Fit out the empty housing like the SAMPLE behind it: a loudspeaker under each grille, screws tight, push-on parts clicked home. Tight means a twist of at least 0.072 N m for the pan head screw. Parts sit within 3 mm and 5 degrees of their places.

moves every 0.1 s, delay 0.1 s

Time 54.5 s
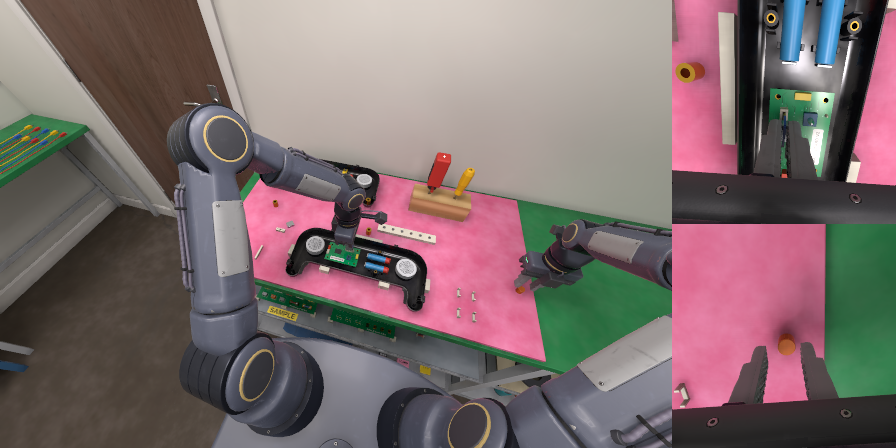C552 R628667323500600500596500472030e604555270 L507665355508600498470500405005e452553328

L500501501
L499501500
L498501500501500501500
L499502500502500505500
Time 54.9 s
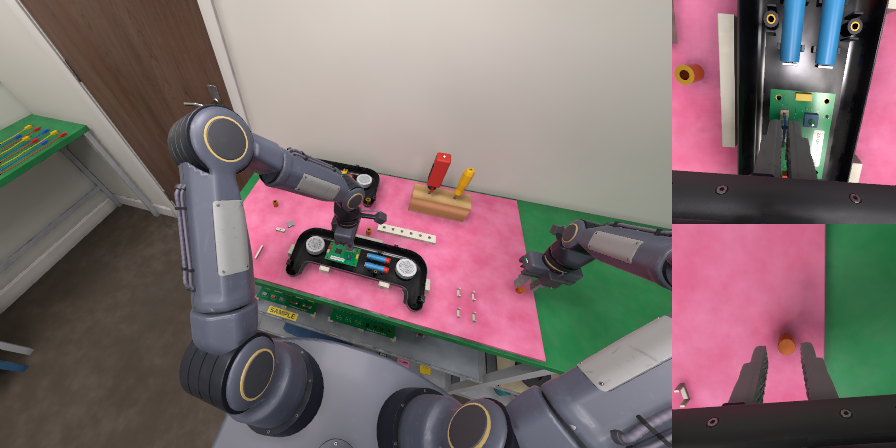C552 R628667323500600500596500472030e604555270 L508665355508600497470500405005e451554329

L500503499502500508500
L500503499502500506500
hold
hold
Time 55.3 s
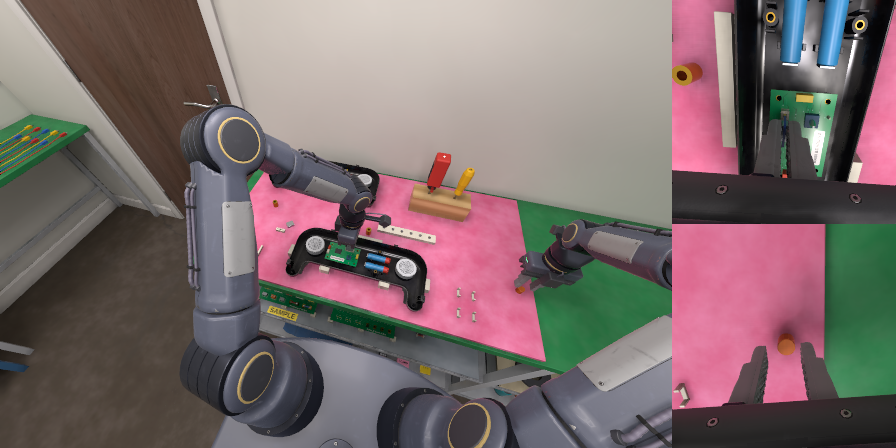C552 R628667323500600500596500472030e604555270 L508666355500600500469500405005e456554328

R500506499 L499505499
R501512498 L499509499
R501512499 L499510499
R500509499 L499512499
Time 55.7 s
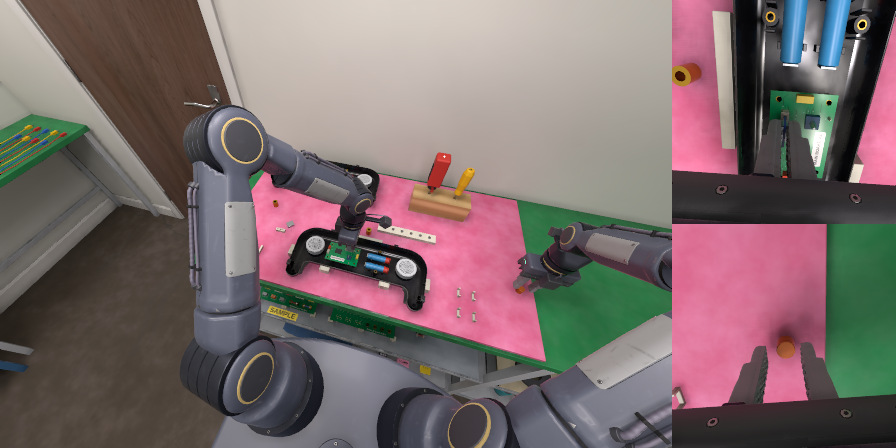C552 R629669323500600500596500472030e605557271 L508666355500600500469500405005e457554329

R500506500 L499513499
R500504500 L499514499
hold
hold
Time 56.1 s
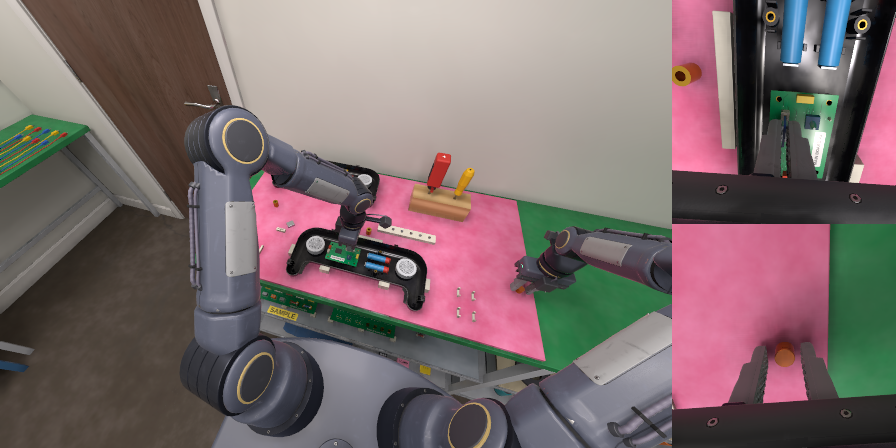C552 R629673324500600500596500472030e606559273 L508667356500600500469500405005e457554329

hold
hold
hold
R500499501
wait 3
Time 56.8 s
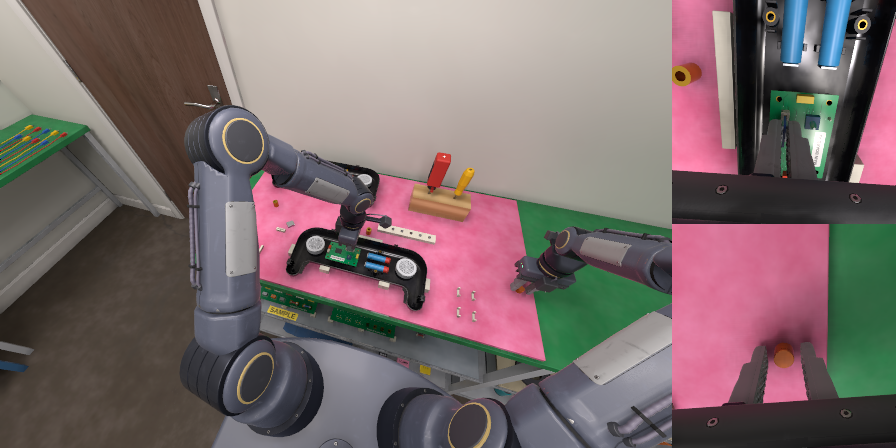C552 R629673324500600500596500472030e606559273 L508666356500600500470500405005e457554329

L499507499
L499501499500500500510
L499500499500500500508
hold
hold
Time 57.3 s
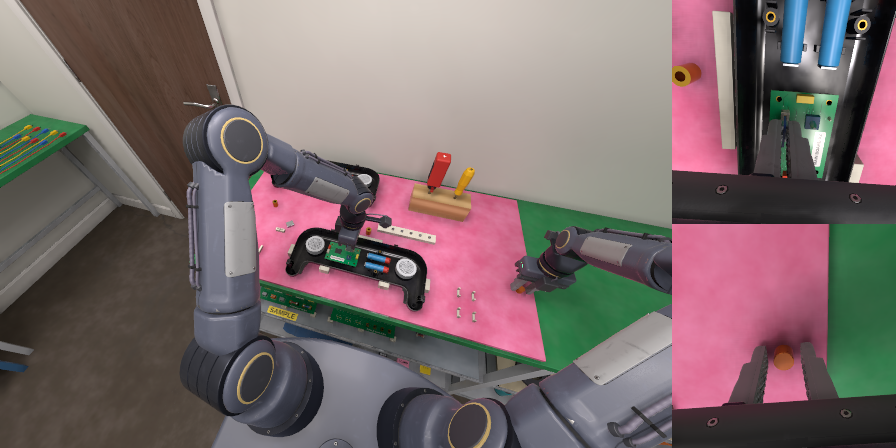C552 R629673323500600500596500472030e606559272 L508666355500600500470500405005e457554328

L499498499
L499492499
L500487500
L500489502
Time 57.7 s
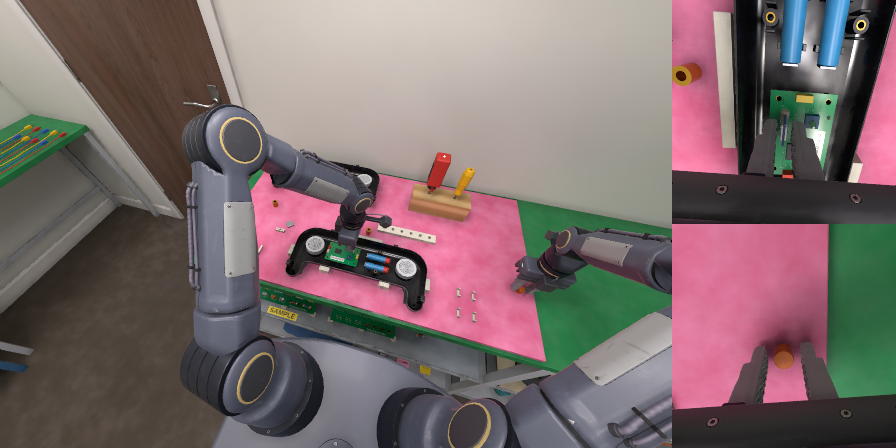C552 R629673323500600500596500472030e606559272 L508665355500600500470500405013e457553328

L500494504
L500498503
hold
hold
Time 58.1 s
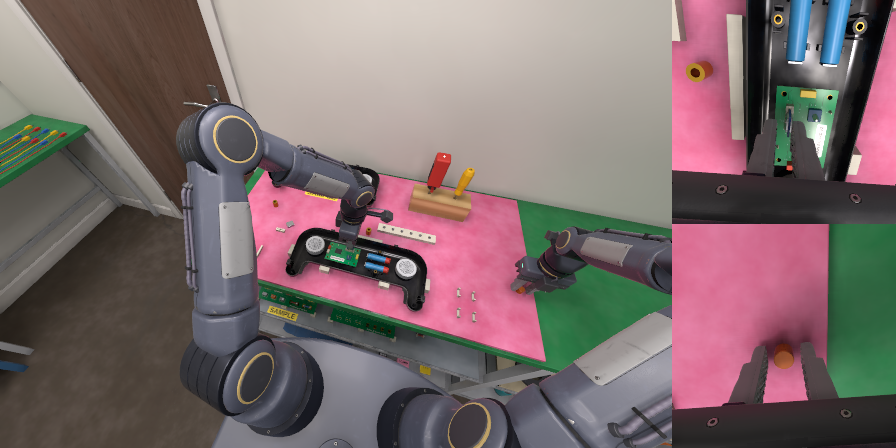C552 R629673323500600500596500472030e606559272 L508662356500600500470500405013e456553327

L499500499500500500487
hold
hold
hold
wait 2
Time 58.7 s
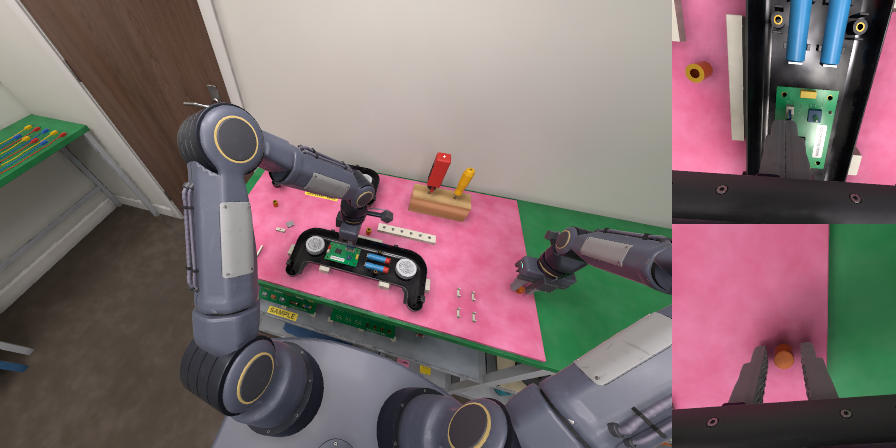C552 R629673323500600500596500472030e606559272 L508662356500600500470500405000e456553327

hold
L499501500
L499504500
L499507499
L499509499
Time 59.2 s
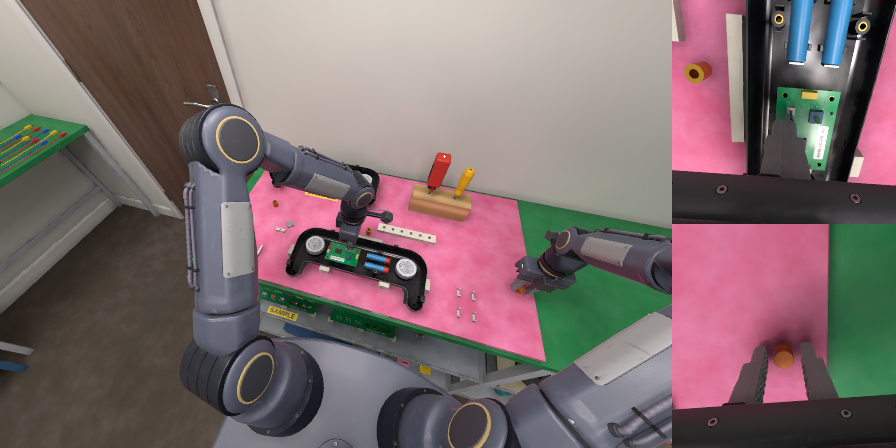C552 R629673323500600500596500472030e606559272 L508663356500600500470500405000e456553327

L499511498
L499514498
L499515498
L499516498
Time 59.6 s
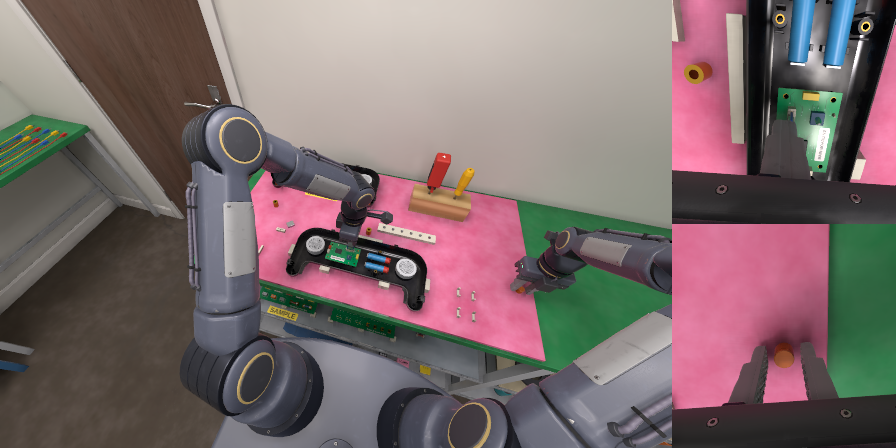C552 R629673323500600500596500472030e606559273 L508664357500600501470501405000e457554329

hold
hold
hold
hold
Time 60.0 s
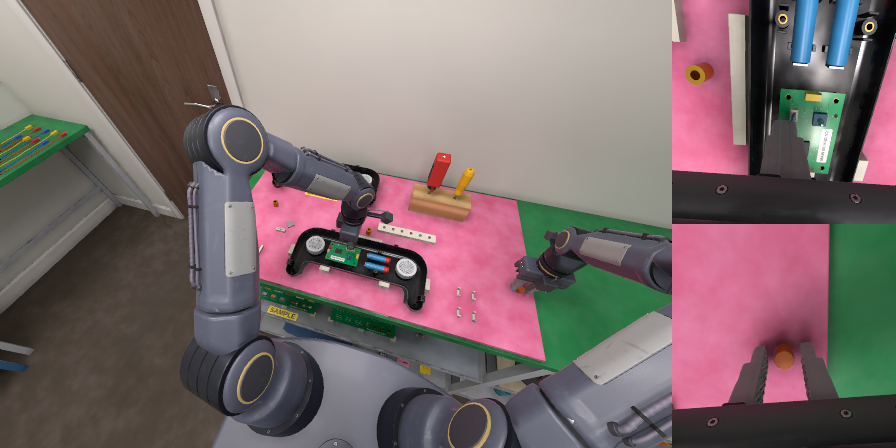C552 R629673324500600500596500472030e606559273 L509664358500600501470501405000e457554329

hold
hold
hold
L499507497
R499499499500501500479 L499501499
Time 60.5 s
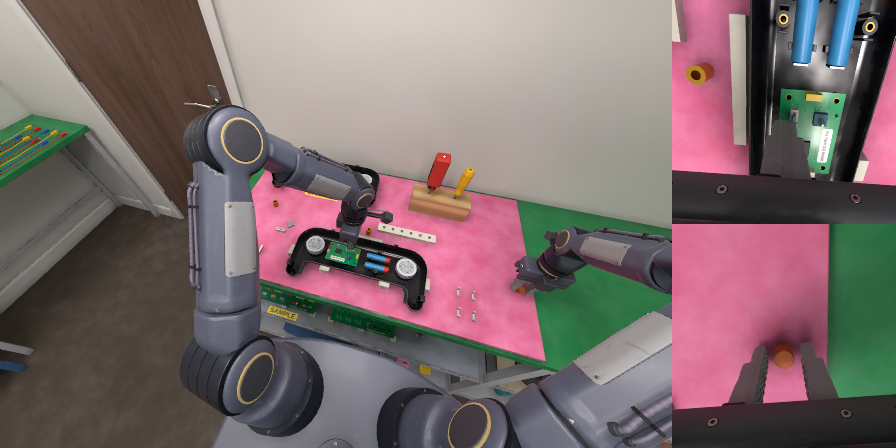C552 R629673324500600500596500472030e606559273 L509664358500600501470501405000e457554329

L499500499
hold
hold
hold
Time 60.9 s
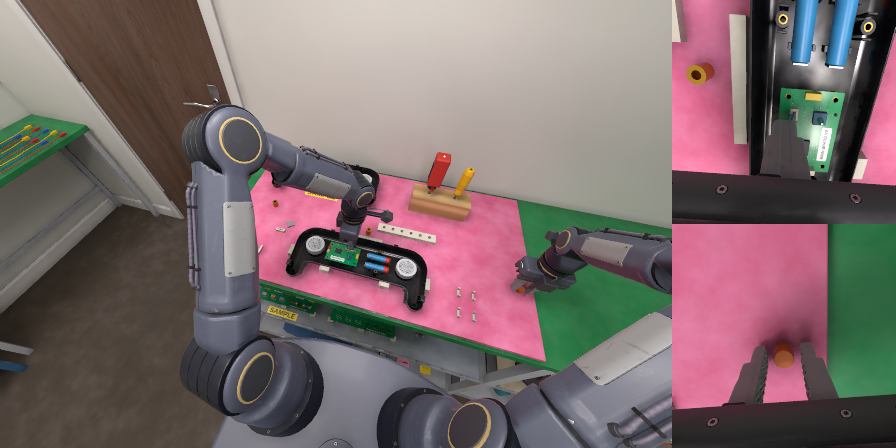C552 R629673323500600500596500471018e606559272 L508664357500600500470500405000e457554328

hold
R500499500 L499501499
R500495500 L499497499
R498490500 L498493500500499500510
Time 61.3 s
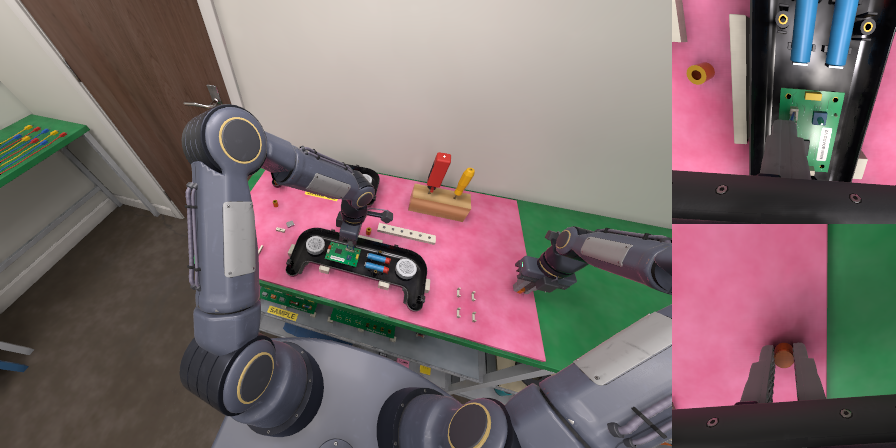C552 R629672323500600500596500471017e606559272 L508664357500600500470500405000e457554328

R489488501500498500500 L493492503500495500500
R479488503500497500500 L486495508500490500519
R464488506500496500500 L476498516500485500500
R452488509500494500500 L467499523500482500510
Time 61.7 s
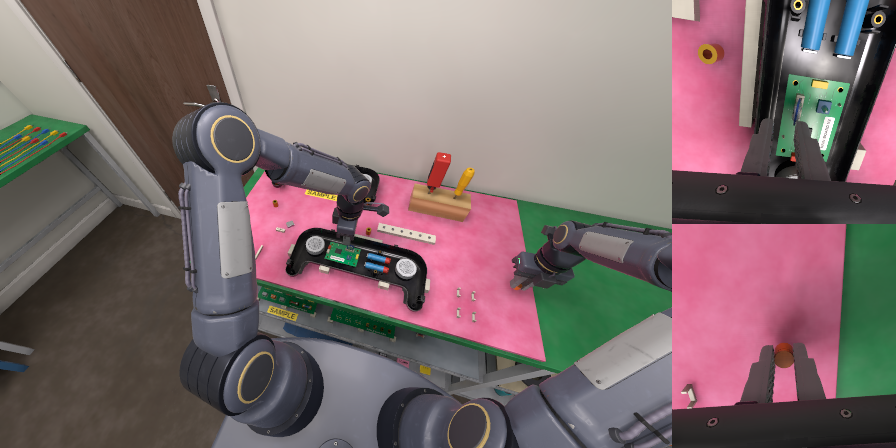C552 R623668324500600500597500474017e603555271 L504661360500600500480500402019e455552327

R446490510500493500500 L463499526500481500500
R445491510500494500500 L462500526500480500500
R445492510500494500500e484493507 L463501526501481500500
R446493510500493501500 L464502525501481500500
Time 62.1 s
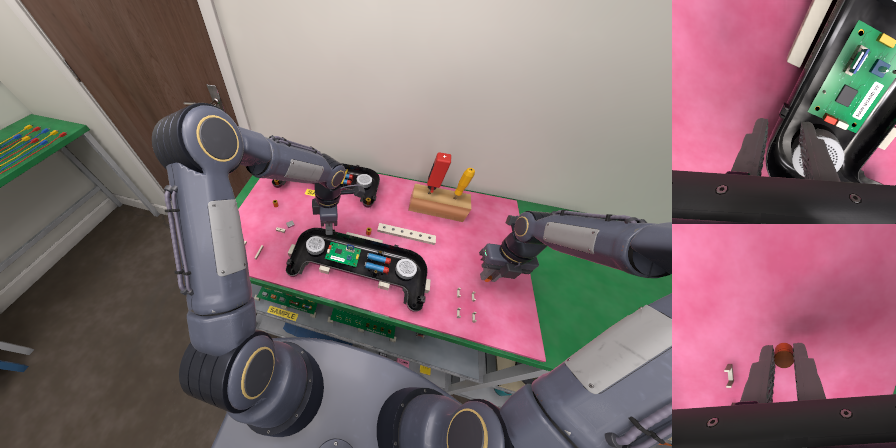C552 R601664329500600500599500483017e595550273 L489661371500600499509500400029e448553327

R447494509500493501500 L464502525500481500500
R447495509500494500500 L465502525500481500500
R447496510500494500500 L464503525500481500500
R446496510500493500500 L463504526501480500500
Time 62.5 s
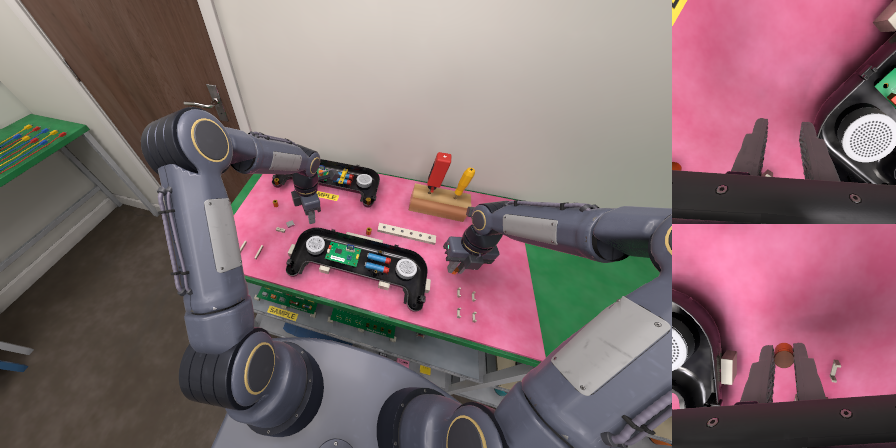C552 R577661334500600500600500493017e588548277 L474662383500600500537500407029e443555329

R448498510500494500500 L465504525501481500500
R447499509500494501500 L465504524500481500500
R447500509500494501500 L465504525500481500500
R449501510501494500500 L466504524500481500500
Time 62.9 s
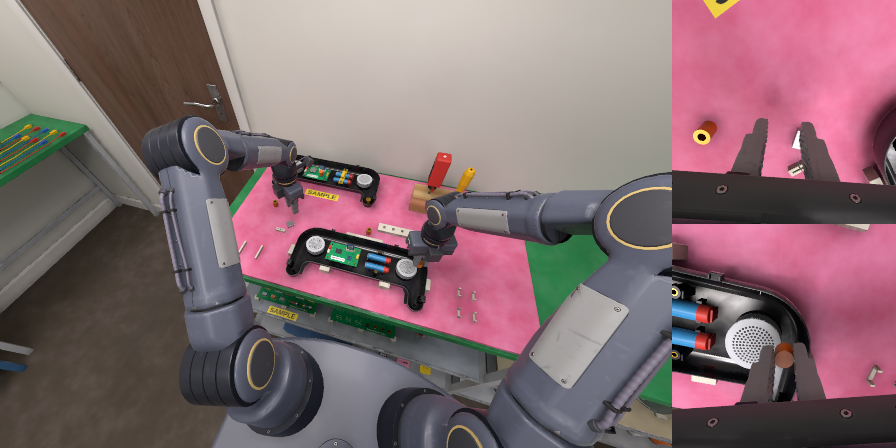C552 R554660338500600499600500503017e578548285 L458664394500600500562499422029e439560332

R448501510501493500500 L467504523500482501500
R448501510500493501500 L471503520501484501500
R447502509500494501500 L479502515501486500500
R449502509500494500500 L487501509500489500500
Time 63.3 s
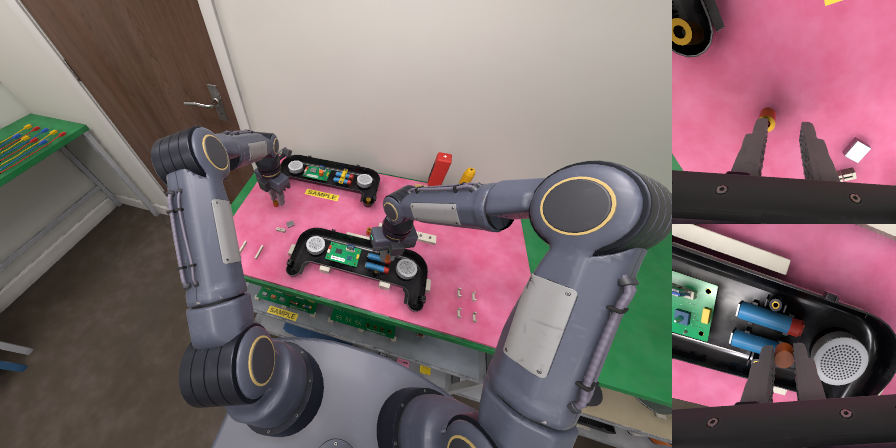C552 R531661343500600499599500513017e566551293 L445666404500600500581500441029e437567336

R451501509501494500500
R458502508501495500500e476513515 L499499500
R469503505500496501500 L501499498501500500500
R480503503500497501500
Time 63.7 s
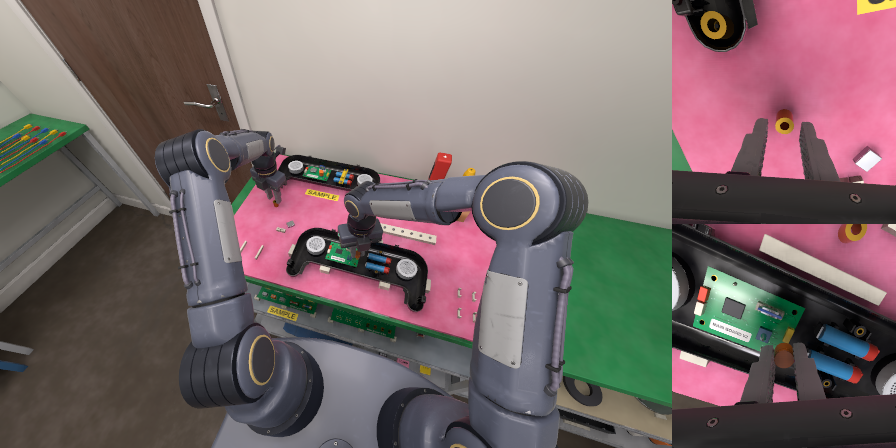C552 R511662347500600500598500521017e554556300 L442667406500600500585500447029e436570337

R492502500 L501499499
R498500499
hold
hold
hold
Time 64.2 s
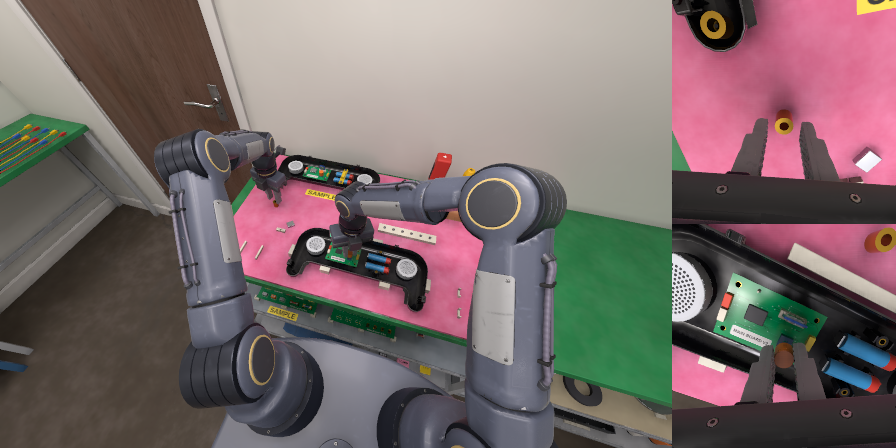C552 R507663348500600500597500522017e551558302 L442667406500600500585500447029e436569337

hold
R502500498 L501498498
L502498498
R501499498
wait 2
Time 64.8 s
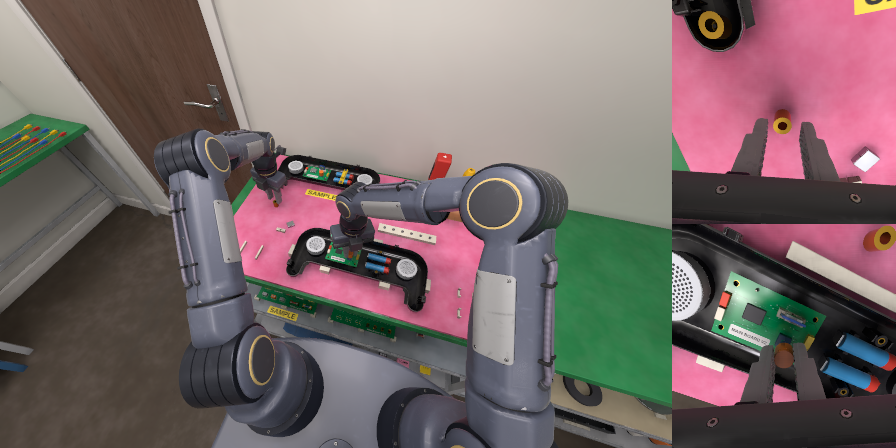C552 R507663348500600500597500522017e551558302 L443667406500600500585500447029e436569337

R500501500
R500504501
R500506500
R500507499
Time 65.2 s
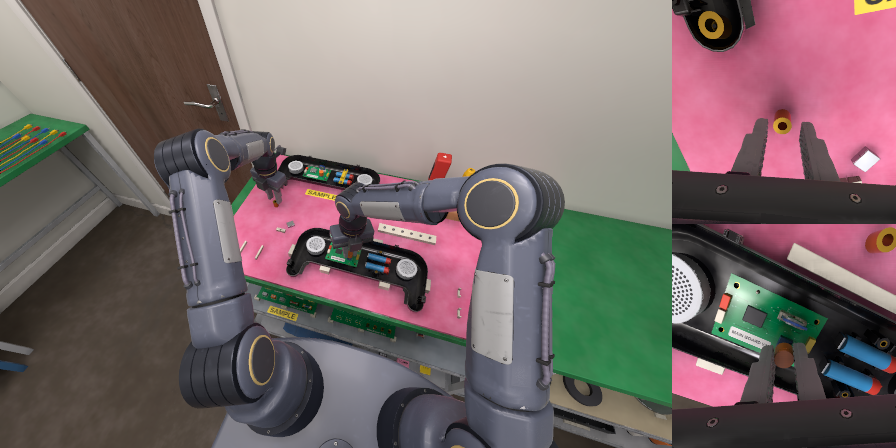C552 R507665348500600500597500522017e551558303 L443667406500600500585500447029e436569337

R501506499
R501505499
hold
hold
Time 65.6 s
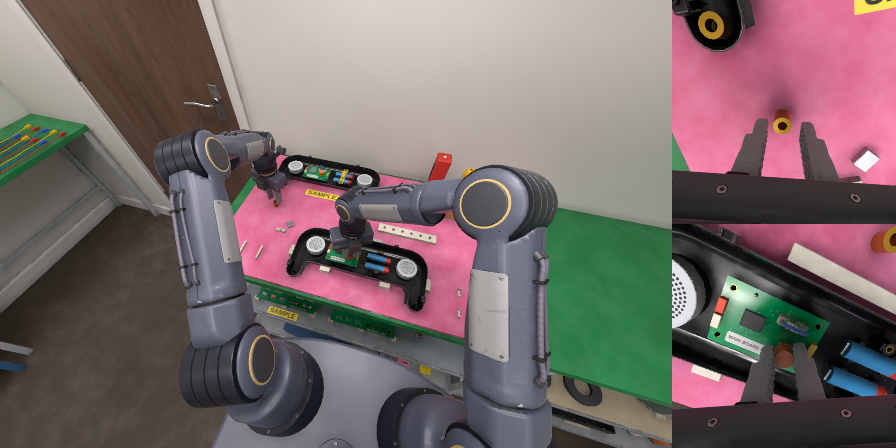C552 R507667348500600500597500522017e550560304 L443667406500600500585500447029e436569337

R501505499 L500503500
R501508498 L499507500
R501511498 L499507500
R501513498 L500504500
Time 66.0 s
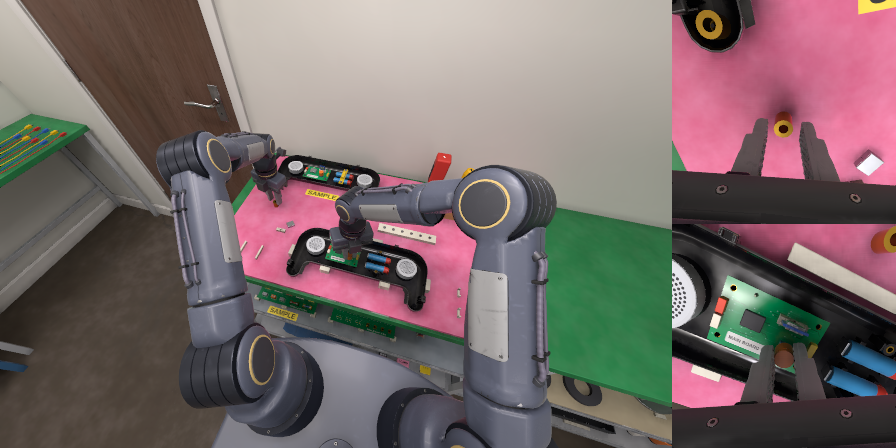C552 R507667349500600500597500522017e550560304 L442669406500600500585500447029e436570338

R501514499 L501503499
R501515499 L501503499
hold
R501514498 L500500500
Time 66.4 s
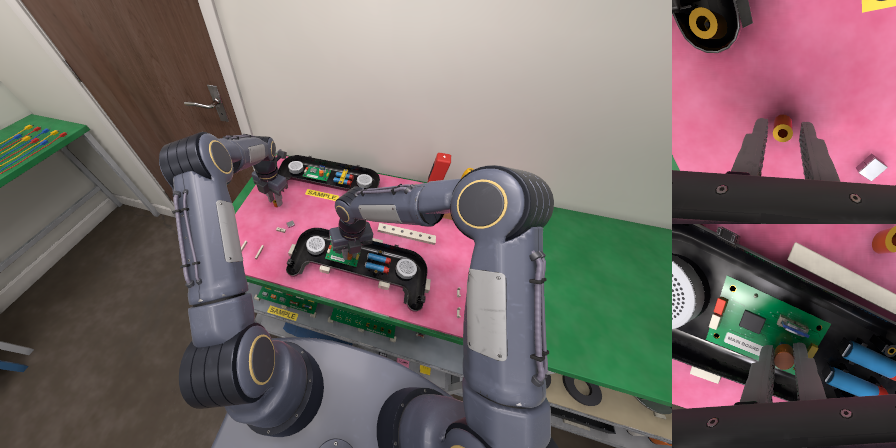C552 R507668349500600500597500522017e550560305 L443671406500600500585500447029e436572339

R501513498
hold
R501511498
R501506498
R500501498500500500510 L500499499500500500485
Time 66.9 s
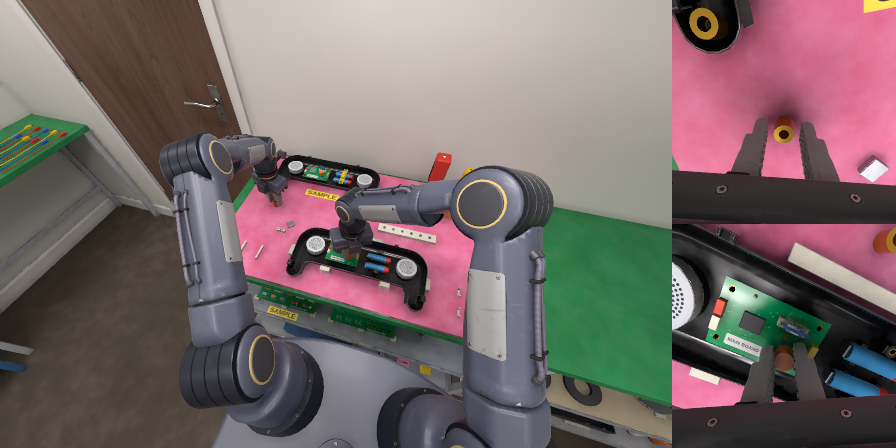C552 R507668349500600500597500522017e550560305 L442671407500600500585500447029e436572339

R500500498500500500508
hold
hold
L501498499
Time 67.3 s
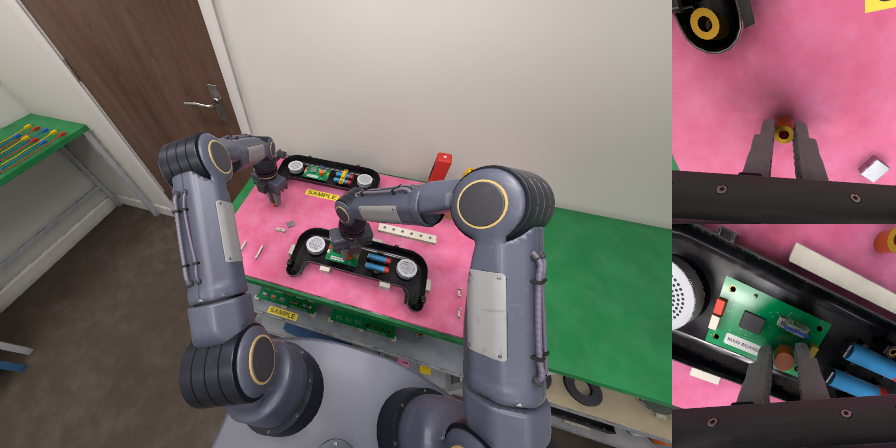C552 R507668348500600500597500522026e550560304 L442671406500600500585500447016e436571339

R501499499
R501497499 L501498499
R501488499 L501495499
R501480500500500500504 L501492497
R504483505500501500500 L503490490500498500500
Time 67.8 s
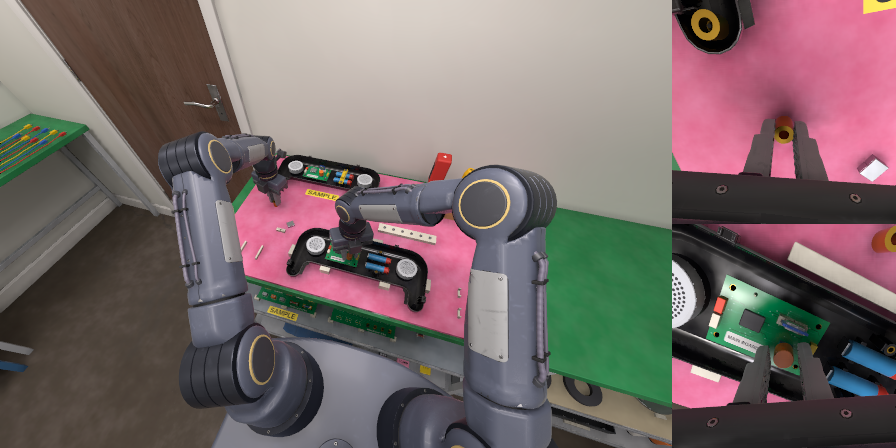C552 R507666348500600500597500522025e550559303 L443670406500600500585500447016e436571338

R509490511500503500500 L506489481500496500500
R516494521500507500500 L511487468500493500500
R521497529500509500500 L516486456500491500500
R523500533500509500500 L517487451500490500500
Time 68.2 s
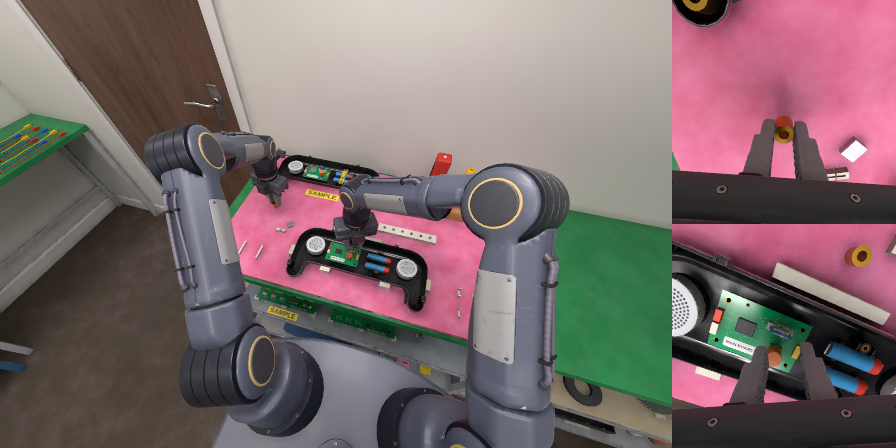C552 R511661354500600500599500517029e552559303 L445665398500600500588500452016e436563333

R522503532500509500500 L516489452500490500500
R522507531500509500500 L516490451499489500500
R519510527501508500500 L517491451499489500500e501477473
R515511520501506500500 L516491451500490500500
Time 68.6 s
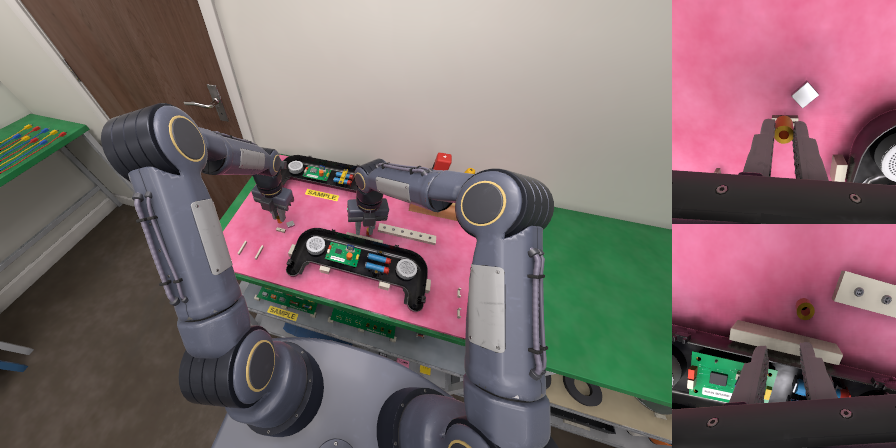C552 R520662368500600499600500503029e554566308 L452661378500600500594500466016e438549321

R509510512501503500500 L516492451500490500500
R505507505 L517493450499489500500
L517494452499490500500
R500499499500501500500 L515496454500491500500
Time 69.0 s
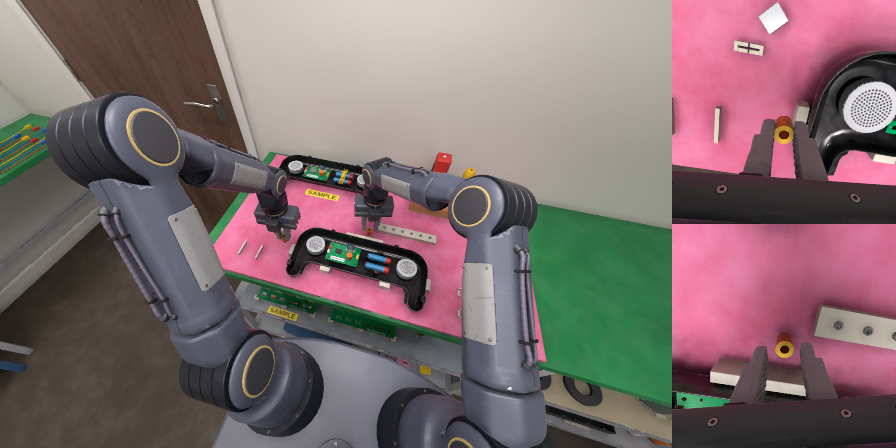C552 R525667374500600500600500498029e555571312 L459658357500600500598500482016e438540308

L513499460500491500500
L510503470499493500500
L507507481499496500500
L503509491
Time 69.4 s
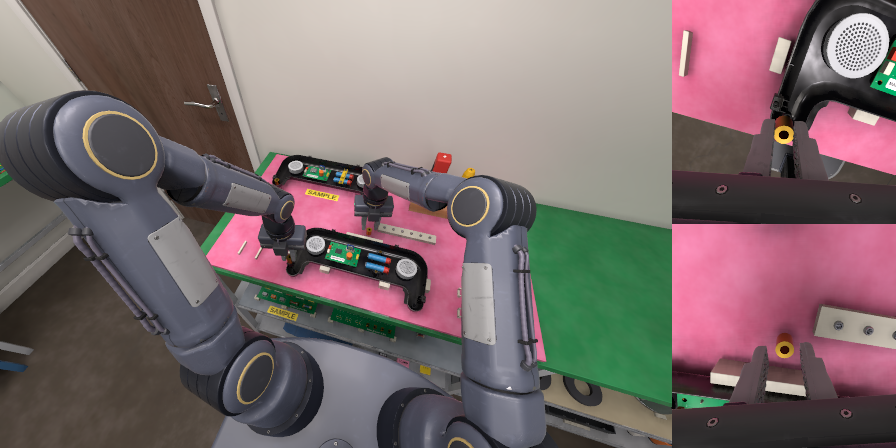C552 R525667375500600500600500497029e554572312 L464657340500600500600500495016e439536300

L501509496
hold
L501501499
hold
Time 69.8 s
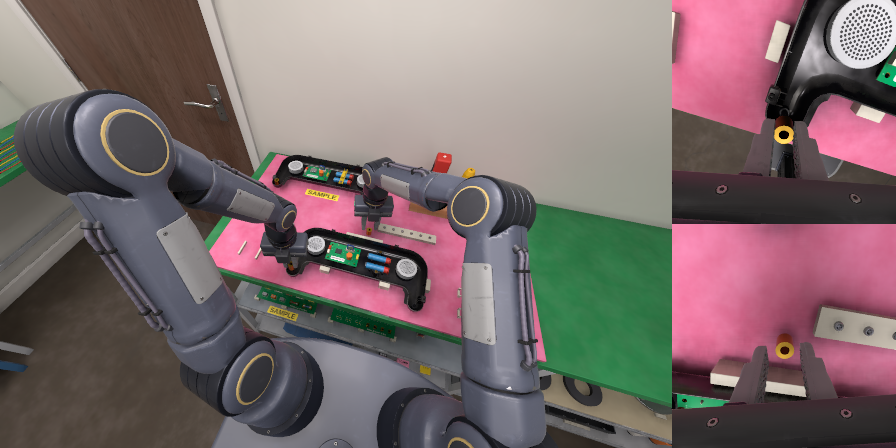C552 R525667375500600500600500497029e554572312 L465661337500600500600500496016e440537302

hold
R501504499 L500503499
R501507499 L500507499
R501507499 L500508499
R501504499 L501507499
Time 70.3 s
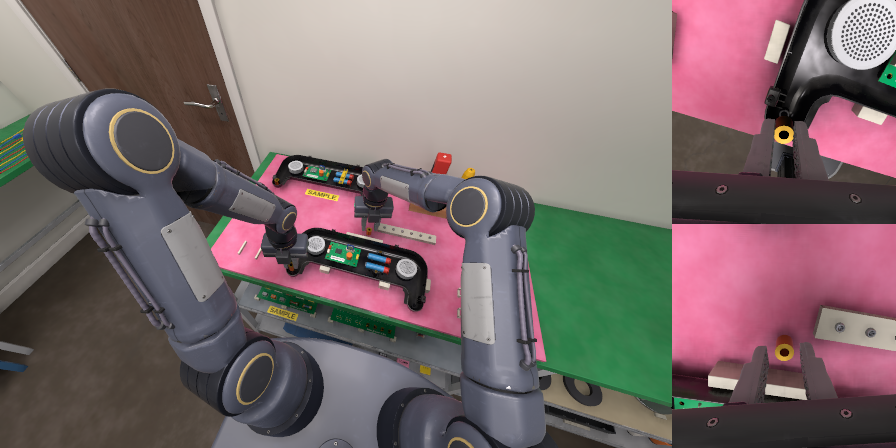C552 R525668375500600500600500497029e554572312 L465663338500600500600500496016e441537304

R501503499 L501507499
R501503499 L500508499
L500506499
R500500499 L500504499
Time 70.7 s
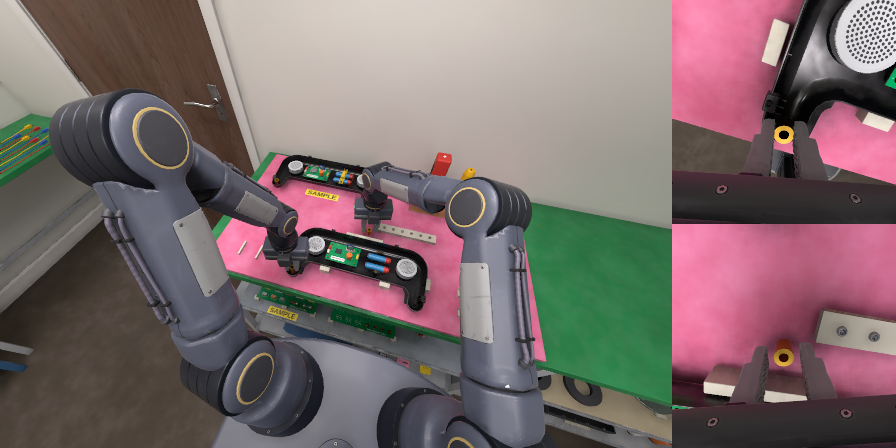C552 R525670375500600500600500497029e554573313 L465666338500600500600500496016e443539307

L501502499
hold
hold
L500499499
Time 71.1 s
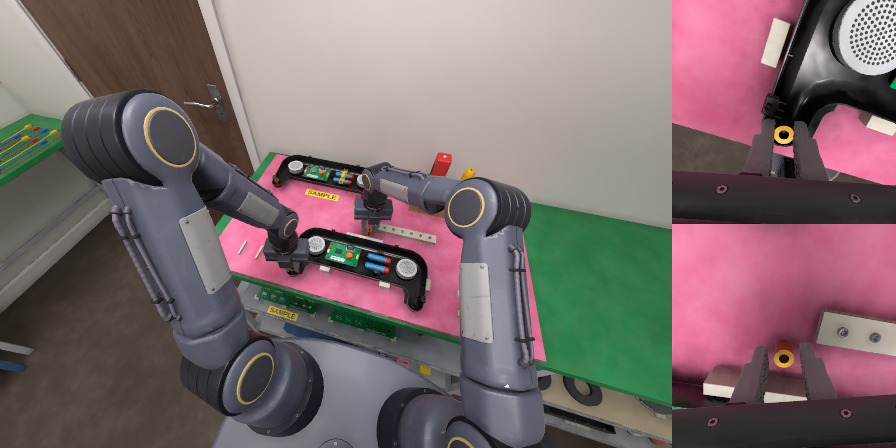C552 R525671375500600500600500497029e554573313 L465668338500600500600500496016e444539308

R500499499500500500485 L500499499500500500508
hold
hold
hold
R501498499 L501498499
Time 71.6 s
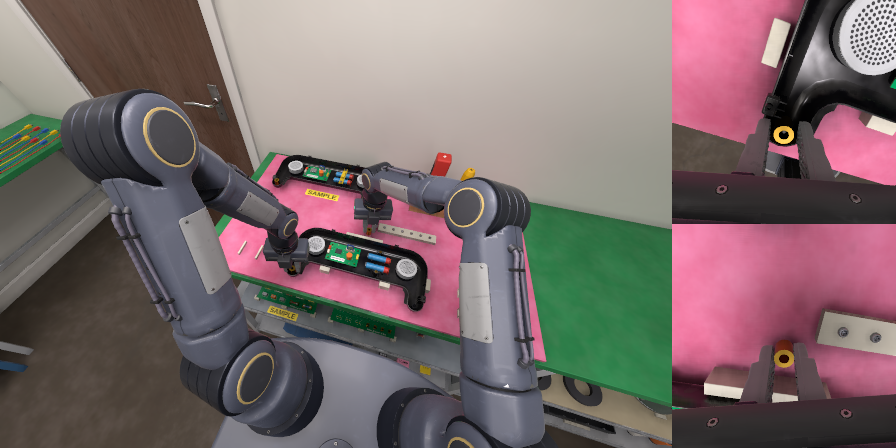C552 R525670375500600500600500497017e554574313 L465668338500600500600500496024e444539308

R501492499 L501489499
R501484497 L500480499500501500507
R503478491501501500500 L499482504500506500500
R507477483501504500500 L499489511500512500500
